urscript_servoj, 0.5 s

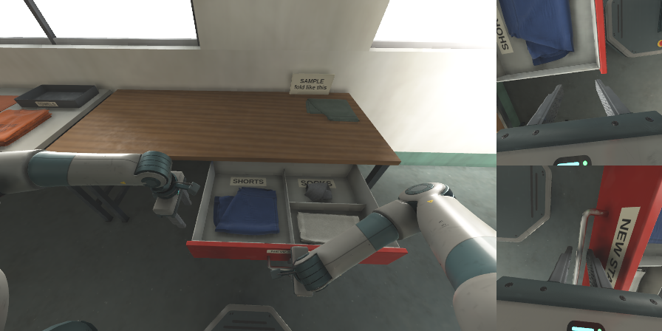R joints 62 32 -127 133 -159 83 30, 340 -153 678, 27 0 -96, 96 0 27, 32. L joints 78 53 -97 134 -113 82 -7, 453 238 863, 10 0 -99, -99 0 -10, 72. Torso joints 719. Base. Head 2 46. Camera 135 4 1445, 69 2 -72, 4 -100 0
servoj([1.0861, 0.5589, -2.2108, 2.3225, -2.7698, 1.4432, 0.5263]) # right
rq_move(191) # right
servoj([1.3566, 0.9294, -1.6881, 2.3369, -1.9732, 1.4386, -0.1294]) # left
rq_move(112) # left
set_torso([0.719])
set_base([0.000, 0.000, 0.0000])
set_head([0.0352, 0.8029])

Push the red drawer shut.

servoj([1.0864, 0.5602, -2.2109, 2.3232, -2.7685, 1.4426, 0.5254]) # right
rq_move(221) # right
set_base([0.000, 0.000, -0.0003])
set_head([0.0382, 0.8036])
